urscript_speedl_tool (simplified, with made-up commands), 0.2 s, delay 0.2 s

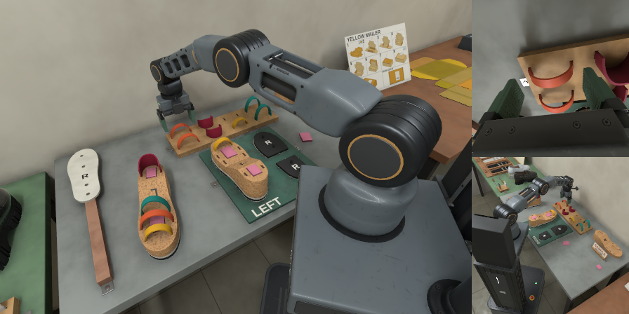R -227 484 755, 0 100 -1, 87 0 50, 90. Base. Camera 555, -3 66 75, 100 5 0

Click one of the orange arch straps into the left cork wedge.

speedl(in_tool([0.001, 0.002, 0.054, 0.00, 0.00, 0.00]), a=5)
rq_move(10)
set_base([0.000, 0.000, 0.00])
